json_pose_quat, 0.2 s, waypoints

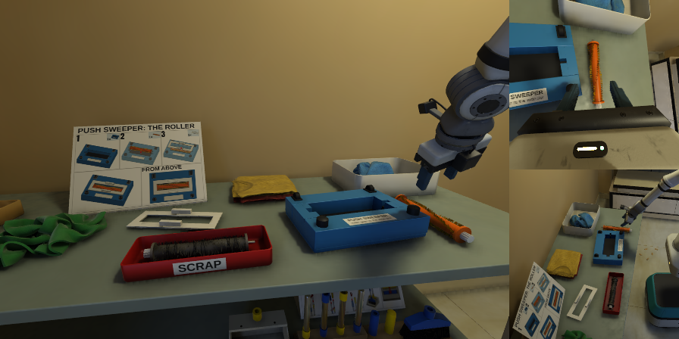R 481 -148 144, 43 -37 -82, -16 -93 33, 59. Base. Camera 107 379 316, 93 -24 -27, -26 -97 -3
{"arm": {"position": [0.481, -0.148, 0.144], "rotation": [0.184, 0.954, -0.039, 0.235], "gripper": 0.059}, "base": [0.000, 0.000, 0.000]}

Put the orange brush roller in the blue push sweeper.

{"arm": {"position": [0.513, -0.163, 0.125], "rotation": [0.173, 0.957, -0.040, 0.229], "gripper": 0.056}}
